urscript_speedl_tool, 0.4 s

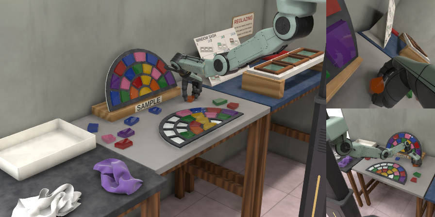R 155 905 2335, 0 100 0, 69 0 72, 51, tips 20 20 149, 31 92 150, 8 90 150, -13 48 79. Base. Camera 927, 0 39 92, 100 -1 0

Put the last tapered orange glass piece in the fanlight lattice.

speedl(in_tool([-0.001, -0.002, -0.063, 0.00, 0.00, 0.00]), a=5)
rq_move(182)
set_thumb([0.003, 0.030, -0.003])
set_index([-0.003, -0.019, -0.001])
set_middle([0.000, -0.018, -0.003])
set_ring([0.000, 0.000, -0.012])
set_base([0.000, 0.000, 0.000])
